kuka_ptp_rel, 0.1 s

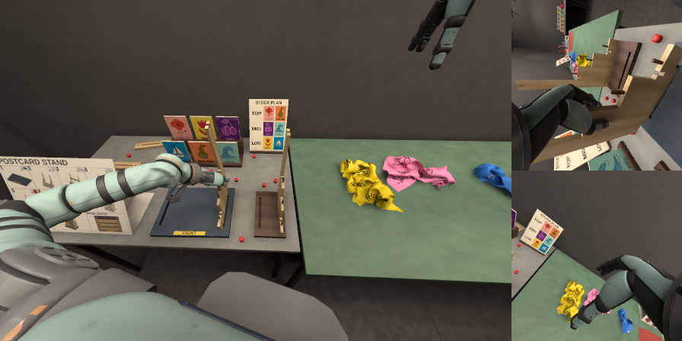R joints 127 63 -84 92 -114 100 -154, 491 -142 571, 0 0 -100, 100 0 0, 81, tips 13 -10 103, 18 89 104, 3 90 105. L joints 10 72 -25 127 70 -47 -28, 410 265 171, 55 14 -82, -23 97 2, 5, tips 13 -30 105, 20 -48 105, 6 -47 105. Torso joints 332. Base. Head 17 46. Camera 93 25 659, 63 20 -75, 30 -96 -1

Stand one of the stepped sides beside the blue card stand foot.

L: PTP_REL {A1 0.10, A2 -0.26, A3 -0.09, A4 0.14, A5 -0.32, A6 -0.30, A7 0.39}
L: GRIP(0.0)
